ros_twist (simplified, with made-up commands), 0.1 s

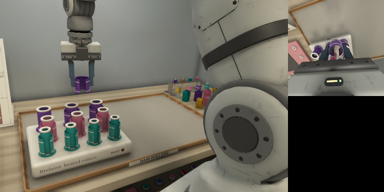R 588 -18 166, 1 -1 -100, -36 -93 0, 44. Camera -19 276 376, 69 -63 -35, -66 -75 7

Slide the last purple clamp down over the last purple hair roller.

twist: {linear: {x: -0.028, y: 0.233, z: 0.046}, angular: {x: 0.02, y: 0.03, z: 0.37}}
gripper: {position: 0.036}
